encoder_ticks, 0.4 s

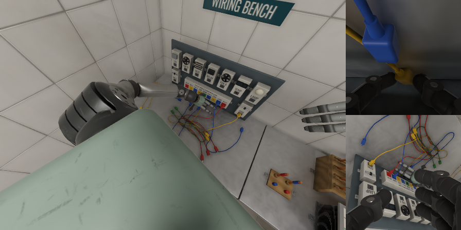R joints 131 41 -108 110 -58 36 22, 504 -73 1298, 5 44 -89, -87 46 18, 27, tips 0 -23 145, 23 21 146, 0 21 146, -23 21 146. L joints 26 53 -50 88 -19 -28 -16, 649 337 867, 69 -9 -72, 10 99 -4, 18, tips 0 20 145, 23 -102 129, 0 -15 147, -23 -103 129. Torso joints 858. Base. Camera 99 54 1571, 35 42 -84, 77 -64 0
3535,2510,817,3294,1391,2463,2303,27,0,-23,145,23,21,146,0,21,146,-23,21,146,2341,2647,1482,3049,1829,1727,1867,18,0,20,145,23,-102,129,0,-15,147,-23,-103,129,858,0,0,2048

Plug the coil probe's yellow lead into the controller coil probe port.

3536,2511,818,3297,1390,2462,2305,27,0,-23,144,23,22,146,0,22,146,-23,22,146,2316,2680,1489,3100,1833,1717,1886,0,0,-3,135,23,-99,132,0,19,127,-23,-97,134,858,0,0,2048
